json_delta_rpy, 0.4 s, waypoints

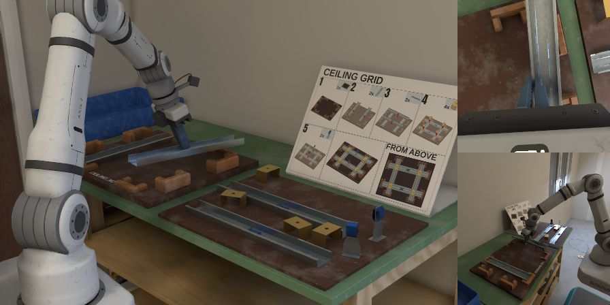R 539 278 944, 31 -3 -95, -6 -100 1, 4. Camera -336 -1066 1471, 57 75 -33, 79 -61 -3

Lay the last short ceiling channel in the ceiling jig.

{"arm": {"position": {"x": -11.7, "y": 36.2, "z": -23.4}, "rotation": {"roll": 0.4, "pitch": 0.6, "yaw": 9.4}, "grip": 0.00}}
